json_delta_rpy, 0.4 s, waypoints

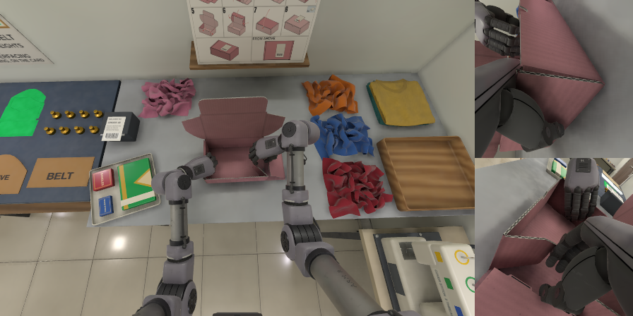R 484 -99 848, -1 7 -100, -7 100 7, 25, tips 16 30 123, 22 69 125, 5 71 125, -13 73 121, -34 73 109. L 478 126 821, 58 3 -81, -16 98 -7, 4, tips 12 -36 123, 21 -54 124, 5 -57 123, -12 -59 121, -31 -60 110. Base. Head 0 69. Camera 216 0 1570, 36 0 -93, 0 -100 0

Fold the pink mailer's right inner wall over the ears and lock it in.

{"right": {"position": {"x": 0.2, "y": -0.5, "z": 2.6}, "grip": 0.33, "thumb": {"thumb_x": -1.0, "thumb_y": -6.2, "thumb_z": 1.0}, "index": {"index_x": 0.0, "index_y": 2.3, "index_z": 0.0}, "middle": {"middle_x": 0.0, "middle_y": 0.0, "middle_z": 0.2}, "ring": {"ring_x": -0.4, "ring_y": -0.1, "ring_z": 0.2}, "little": {"little_x": 0.0, "little_y": -0.2, "little_z": 0.0}}, "left": {"position": {"x": 0.0, "y": -0.4, "z": -1.2}, "rotation": {"roll": -0.5, "pitch": -0.4, "yaw": 0.1}, "grip": 0.00, "thumb": {"thumb_x": 6.1, "thumb_y": -27.1, "thumb_z": -11.8}, "index": {"index_x": -1.1, "index_y": 10.7, "index_z": -4.9}, "middle": {"middle_x": 0.0, "middle_y": 3.9, "middle_z": -1.9}, "ring": {"ring_x": 0.0, "ring_y": 2.9, "ring_z": -1.0}, "little": {"little_x": 1.2, "little_y": 3.4, "little_z": -0.6}}, "head": {"pan": -0.1, "tilt": 0.0}}
